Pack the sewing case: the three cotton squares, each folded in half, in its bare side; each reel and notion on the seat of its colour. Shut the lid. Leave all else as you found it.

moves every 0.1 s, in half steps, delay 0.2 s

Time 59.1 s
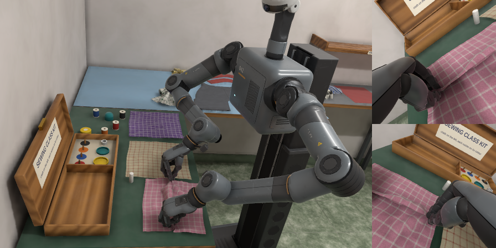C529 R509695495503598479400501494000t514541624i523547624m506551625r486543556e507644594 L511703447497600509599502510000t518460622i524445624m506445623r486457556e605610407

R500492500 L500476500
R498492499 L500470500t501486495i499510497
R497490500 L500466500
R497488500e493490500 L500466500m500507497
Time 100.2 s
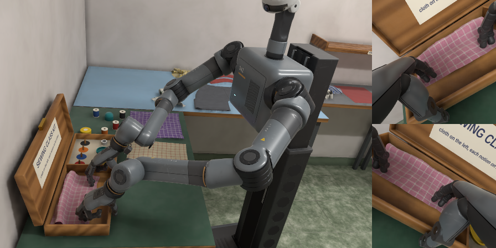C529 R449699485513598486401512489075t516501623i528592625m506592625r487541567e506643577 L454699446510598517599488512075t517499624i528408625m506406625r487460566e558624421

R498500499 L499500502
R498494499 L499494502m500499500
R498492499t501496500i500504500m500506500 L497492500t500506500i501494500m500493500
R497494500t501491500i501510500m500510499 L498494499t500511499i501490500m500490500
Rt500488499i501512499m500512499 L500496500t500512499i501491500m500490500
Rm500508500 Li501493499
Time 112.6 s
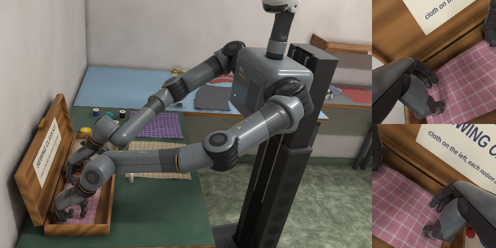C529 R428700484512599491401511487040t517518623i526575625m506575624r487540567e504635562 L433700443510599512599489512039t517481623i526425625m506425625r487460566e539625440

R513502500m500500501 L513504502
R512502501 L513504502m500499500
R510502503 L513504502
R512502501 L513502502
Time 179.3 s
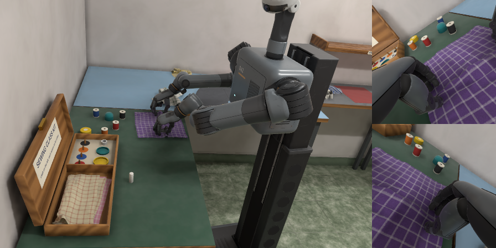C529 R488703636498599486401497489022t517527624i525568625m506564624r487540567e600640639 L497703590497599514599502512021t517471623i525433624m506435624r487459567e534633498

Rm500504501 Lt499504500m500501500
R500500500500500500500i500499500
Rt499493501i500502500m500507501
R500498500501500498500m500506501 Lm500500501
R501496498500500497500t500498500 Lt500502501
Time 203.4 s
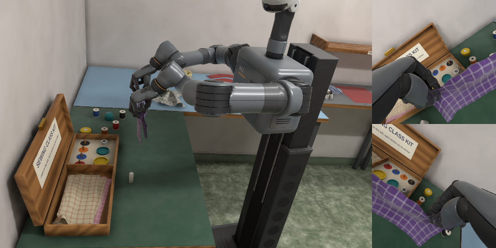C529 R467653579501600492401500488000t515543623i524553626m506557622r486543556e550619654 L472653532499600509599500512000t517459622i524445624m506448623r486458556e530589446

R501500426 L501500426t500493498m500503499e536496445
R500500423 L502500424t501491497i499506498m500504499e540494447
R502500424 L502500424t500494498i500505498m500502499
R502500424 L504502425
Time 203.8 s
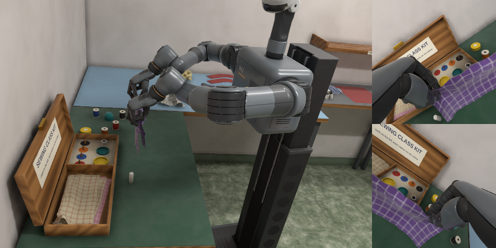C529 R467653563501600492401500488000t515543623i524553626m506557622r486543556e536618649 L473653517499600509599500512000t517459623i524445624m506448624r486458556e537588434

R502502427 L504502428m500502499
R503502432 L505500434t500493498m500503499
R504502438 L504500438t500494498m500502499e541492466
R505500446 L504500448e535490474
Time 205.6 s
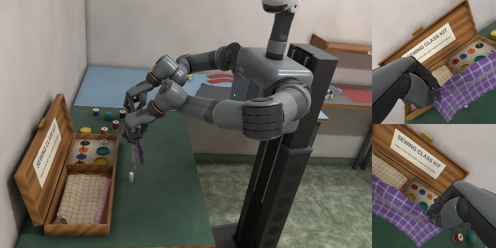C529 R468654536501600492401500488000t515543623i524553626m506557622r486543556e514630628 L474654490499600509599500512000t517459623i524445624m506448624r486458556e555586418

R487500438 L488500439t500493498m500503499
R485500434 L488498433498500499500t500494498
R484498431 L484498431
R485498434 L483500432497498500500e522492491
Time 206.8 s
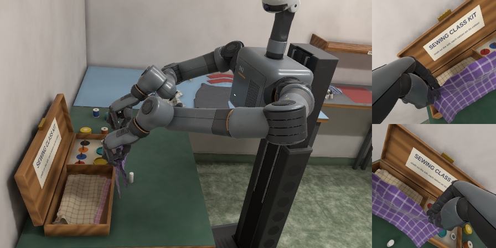C529 R458654502501600492401500488000t515543623i524553626m506557622r486543556e499632594 L463654456499600507599500513000t517459623i524445624m506448624r486458556e566584413

R477504470 L477502468
R480504477e492488477 L480504473i500505499
R482504481 L483504480
R484504488 L485504486
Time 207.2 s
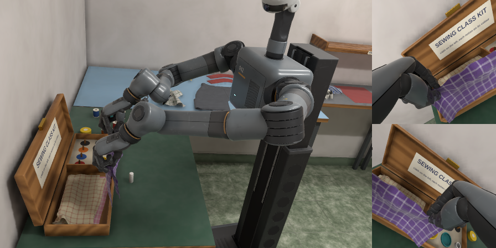C529 R453655494501600492401500488000t515543623i524553626m506557622r486543556e497630587 L458655448499600507599500513000t517459623i524445624m506448624r486458556e564585414

R488506493 L489506492
R492510497 L492508494
R494514498502500501500 L492512497
R493516500 L494516498
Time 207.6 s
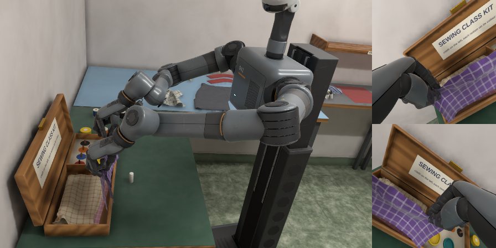C529 R449656491501600492401500488000t515543623i524553626m506557622r486543556e497629585 L455656446499600507599500513000t517460623i524445625m506448624r486458556e562586414

R493516500 L495518496
R496518499 L497518498
R497518500 L497516498e492502504
R497516500 L497516498t501491497i500506498m500503498
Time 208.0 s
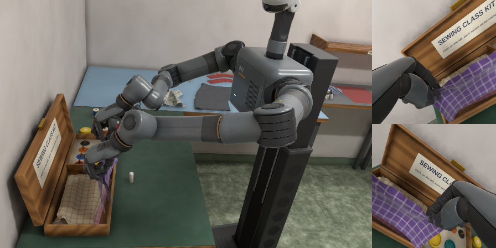C529 R448660491501600493401500488000t515543623i524553626m506557622r486543556e498630584 L454660445499600507599500513000t517460623i524445625m506448624r486458556e561588415

R497514500 L498514499t501489496i499507497m500504498
R499514502 L500514500t501487495i499508497m500505497
R500514500 L501512498t501485495i499509497m500506497
R500514500 L501512498t502484493i499510496m500507496
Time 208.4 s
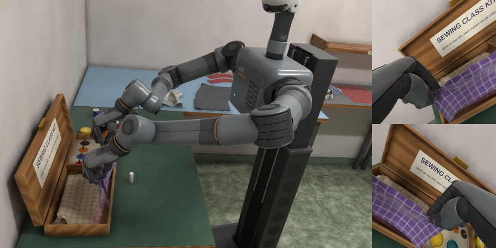C529 R447663491501600493401500488000t515543623i524553626m506557622r486543556e498631584 L453663445499600507599500513000t517459623i524445625m506448624r486458556e560589415

R502512501 L500512500t502483493
R499512502 L498512499i499511496m500508496
R496512502 L496512499
R493512500 L493512500
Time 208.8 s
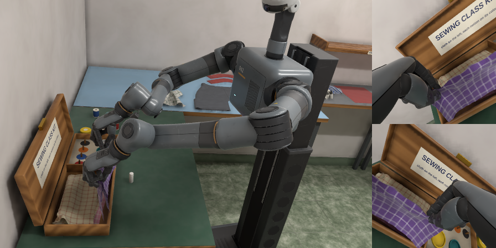C529 R447666491501600493401500488000t515543623i524553626m506557622r486543556e499632584 L453666445499600507599500513000t517459623i524445625m506449623r486458556e559590415

R488510499 L490512497
R486510499 L485510496t502482493
R484510501 L484510498
R484510501 L486510499
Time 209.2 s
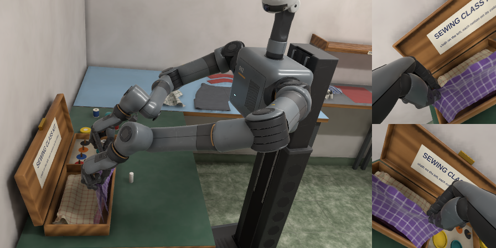C529 R446669490501600493401500488000t515543623i524553626m506557622r486543556e499633583 L451669445499600507599500513000t517459623i524446625m506449624r486458556e557592416

R486510499 L487512498
R488512499 L490512497
R490514500 L491514498
R490514500 L491514498
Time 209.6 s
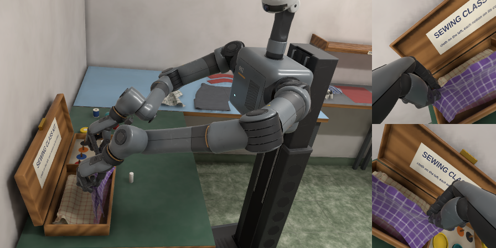C529 R442671490501600493401500488000t515543623i524553626m506557622r486543556e499633582 L448671444499600507599500513000t517459623i524446625m506449624r486458556e554594418

R492514501e498496499 L491514498
R492512501 L492512497
R494508501 L494508498
R497506500 L497504500
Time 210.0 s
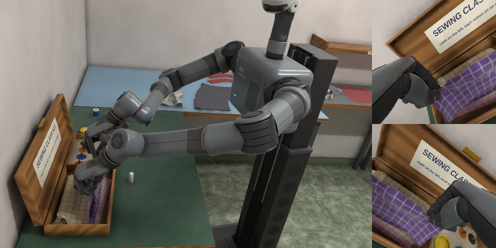C529 R440674490501600493401500488000t515543623i524553626m506557622r486543556e499633581 L446674444499600507599500513000t517459623i524446625m506449624r486458556e552596419

hold
hold
L501500498
hold
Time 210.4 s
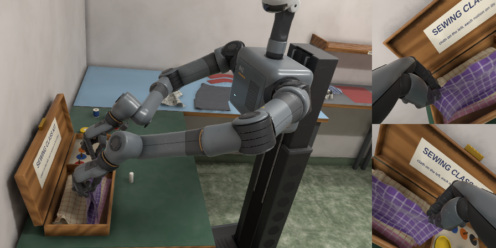C529 R440675490501600493401500488000t515543623i524553626m506557622r486543556e499633581 L445675444499600507599500513000t517459623i524446625m506449624r486458556e552596419

hold
hold
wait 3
R497504500 L498502499498502499500
R496508499 L496506499
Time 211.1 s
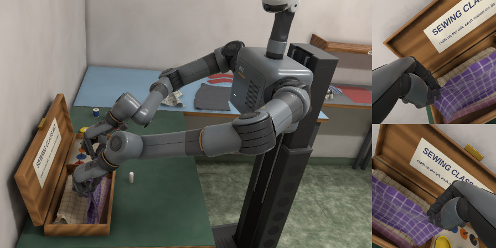C529 R440675490501600493401500488000t515543623i524553626m506557622r486543556e499633581 L445675444499600507599500513000t517459623i524446625m506449624r486458556e552596419

R494510501 L493510500
R493512500 L493514500
R488514499 L490512500500500503500
R486512499500500503500 L487512498
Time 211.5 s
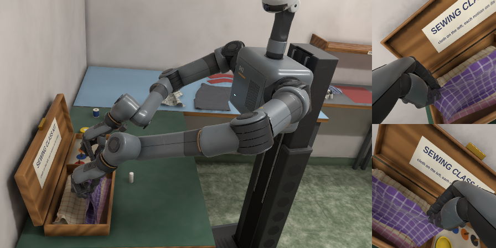C529 R438677489501600493401500488000t515543623i524553626m506557622r486543556e499633580 L444677444500600506599499512000t517459623i524446625m506449624r486458556e551598421

R484512498 L484512498499500504500t501488496i499508497m500505498
R483512500499500504500 L481512498498500506500t501486494i499509496m500506497
R481512498500500507500 L481512498498500506500t501484494i499510496m500507497
R481514498500500507500 L482514497499500504500t501485495i499509497m500506497
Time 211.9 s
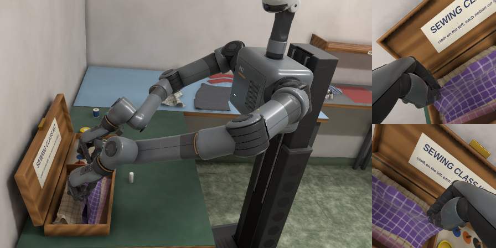C529 R435680489499600493401498488000t515543623i524553626m506557622r486543556e499633579 L440680444497600506599503512000t517459623i524446625m506449624r486458556e549601422

R481516498500500507500 L481516496501500506500t502484493i499510496m500507496
R481516498500500507500 L480516497500500507500t501489496i499507497m500505498e489514512
R480518500498500506500 L481518498500500507500t501487495i499509496m500506497
R480518500498500506500 L480518497500500507500t501485495m500507497
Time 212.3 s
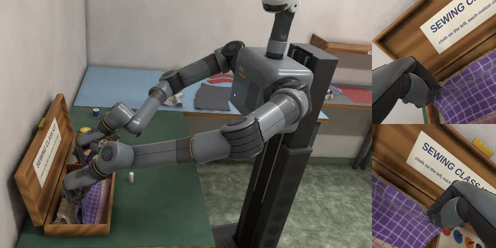C529 R431683488494600492401493488000t515543623i524552626m506557622r486543556e500634577 L436684443493600506599507512000t517459623i524446625m506449624r486458556e546604425

R481518498500500507500 L482518497498500506500t501487495i499509497m500506497
R484518498500500507500 L485518496498500506500t501485495i499510497m500507497
R487518498 L487516498498500506500t502483493i499511496m500508496
R487518500499500504500 L488518499498500506500t502481492i499511495
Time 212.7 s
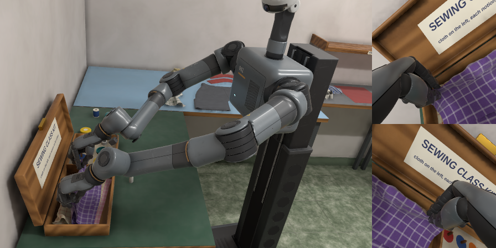C529 R426687488489599492401488488000t515543623i524552626m506557622r486543556e501635574 L432688442488599505599511512000t517459623i524446625m506449624r486458556e544609427

R489516502498500506500 L488516499501500506500i499512495m500509495
R492518501499500504500 L491518498501500506500t502483493i499511496m500508496
R493516500499502504500 L491516498t502481492
R493514500 L494514498499500504500
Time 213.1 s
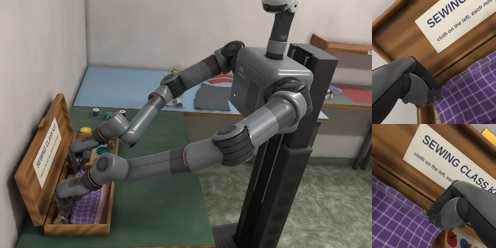C529 R424691488486599491402485488000t515543623i524552626m506557622r486543556e502636573 L429691442484599505598515512000t517459623i524446625m506449624r486458556e543614429

R494512501500500503500 L496510499t501484494i499510496m500507496
R497508500 L496506499t501485495i499509497m500506497
L498502499t501483494i499510496m500507496
Lt501485495i499509497m500506497
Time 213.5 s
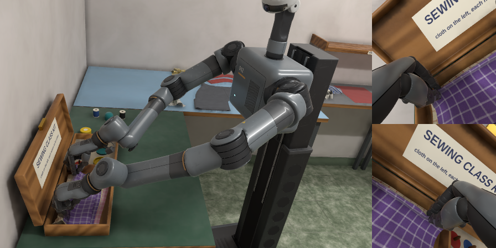C529 R422694487484598491402483488000t515543623i524552626m506557622r486543556e503637571 L428694442482598505598517512000t517460623i524446625m506449624r486458556e543617431

Lt500491497i499507498m500504498r500499500
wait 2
Rt504510496i499493497m500501501r500499502 Lt500496498i500502498m500499499r500501502
Rt503495499i501505499m500506502r500499505 Lt500506499i501491500m500490500r500501505
Rt502485501i501514500m500510503r500498509 L503500500t500513500i501485500m500485500r500503508
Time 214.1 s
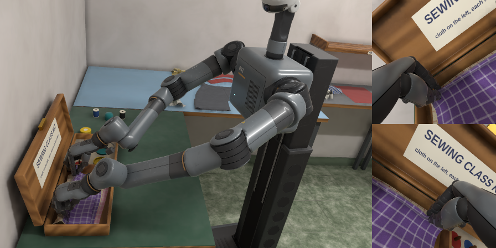C529 R422694487484598491402483488000t514543623i524553626m506557622r486542557e503637571 L428694442482598504598517512000t517460624i524446625m506449624r486457557e543617431

R502500501t503482501i502517500r500499508 Lt499515501i501488500m500485501r500501506
R503500500i501511499 L503502502t499510500m500492500r500501505
R503502500t500494500i500504499 L503502502502500501500t500504500m500497500r500500503
R504500498t500499500i500499500
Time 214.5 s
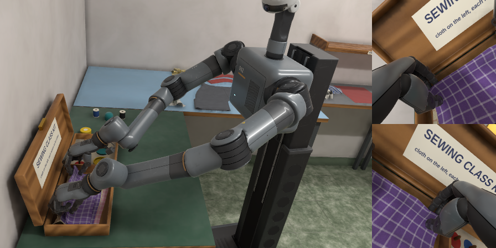C529 R422694488484598491402483488023t517527623i525568625m506567625r487541566e503637571 L428694442482598504598517512023t517473624i525433625m506433625r487459564e543617431

Rt500499500i500501500m500502500 L502498501t500501500i500499499m500498500
R503494500 L502492501t500502500
R502488501 L502486501i500498500
R502480501501500498500e491488508 L500478500500500497500t500501500
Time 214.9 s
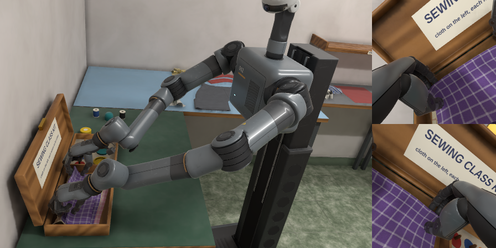C529 R423694488484598491402483488026t517525623i525568624m506568625r487541566e503637572 L429694442482598505598518512026t517474623i525432624m506432624r487459566e544617430

R502474501t500497500i500502500m500502500 L502474501t500502500i500497500m500498500
R504468501501500496500 L504470501501500496500t500502500i500498500
R507466500i500502500m500502500 L507468500501500496500
R512466501501500496500 L512466501501500496500e504462488
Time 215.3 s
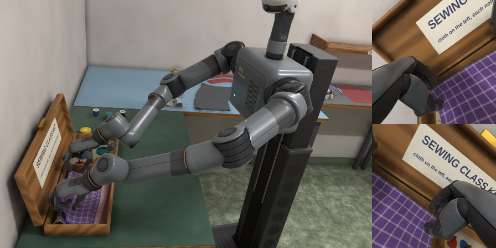C529 R424689488486599492402485488030t517523623i526570624m506570625r487541566e501635573 L429689442484599505598516512030t517476623i526429624m506430624r487459566e544612428

R516466502499500494500t500497500i500503500m500503500 L517466500501500496500t500503500i500497500m500497500
R520466503499500494500t500494500i501506500m500506500 L522466501502500494500t500506500i501494500m500494500
R528472503500500493500 L528472503502500494500t500506500m500494500
R534472505500500493500 L533472502502500494500
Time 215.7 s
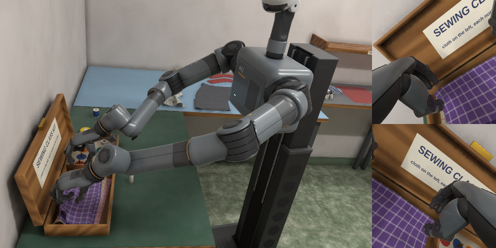C529 R427681488489599491401488488036t517520623i526573624m506573625r487541566e500633576 L433682442487599506599512512036t517479623i526426625m506427624r487459566e546605425

R538474506498500493500 L539474502503500492500
R541478508499500494500 L542476501503500492500
R543482510500500493500t500498500i500502500m500502499e498500523 L543482502502500494500t500502500i500498500m500498500
R540486513500500493500t500496500i500504500m500504499e498500526 L544486505502500494500t500504500i500496500m500496500
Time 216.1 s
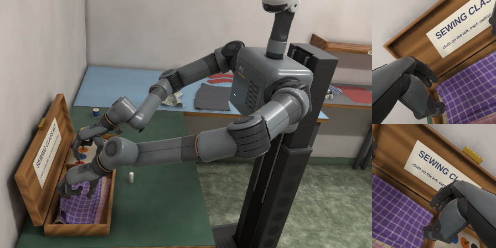C529 R435676490494599491401493488043t517517623i526577624m506577625r487541566e500634581 L441676443492599508599507512044t517483623i526423625m506423624r487459566e552599420

R541488516t500496500m500504500e502504527 L542488507502500494500
R543490520501500496500 L545490506501500496500
R546492522502500494500 L545492506501500496500
R542492524501500496500 L544492508501502496500
